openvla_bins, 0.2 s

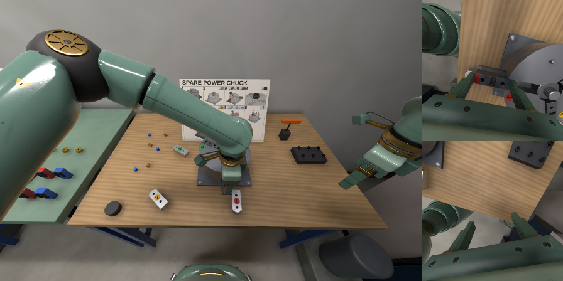R 387 97 381, 0 69 72, 86 -36 35, 80. L 53 129 473, 0 68 73, 1 -73 68, 76. Base. Camera 539, 0 -69 -72

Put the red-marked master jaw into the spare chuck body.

128 128 128 128 128 128 185 128 120 135 128 128 128 148 128 128 128
